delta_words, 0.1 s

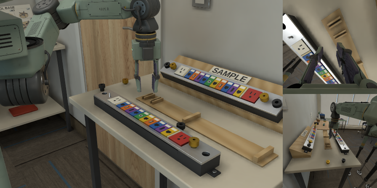R 10 355 879, 0 100 -1, 99 0 12, 38. Base. Camera 438, -1 40 92, 100 2 0

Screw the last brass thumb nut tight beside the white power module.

R left 22 away 61 tipaway 1 ccw 29 B500500500
